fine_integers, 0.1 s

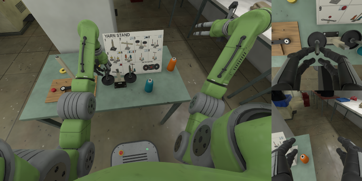R 622 -471 348, 83 -17 -53, -21 -98 -1, 116, tips 18 -66 147, 18 66 147, -18 66 146, -18 -66 147. L 565 132 163, 1 0 -100, -6 -100 0, 11, tips 19 14 147, 18 -12 147, -18 -11 146, -18 12 146. Base. Camera 102 -10 652, 53 -6 -85, -12 -99 0
62158,-47128,34779,26515,-2845,14701,11601,1842,-6614,14660,1842,6587,14663,-1842,6579,14631,-1842,-6593,14677,56541,13206,16291,-31378,971,-178,1060,1870,1418,14658,1842,-1242,14693,-1842,-1095,14648,-1842,1180,14634,0,0,0

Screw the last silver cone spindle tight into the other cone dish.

62155,-47129,34778,26519,-2849,14702,11652,1842,-6608,14662,1842,6614,14657,-1842,6518,14661,-1842,-6545,14656,56526,13179,16259,-31375,997,-178,0,1870,-382,13858,1842,1058,13493,-1842,1105,13448,-1842,-1020,13434,0,-22,-5
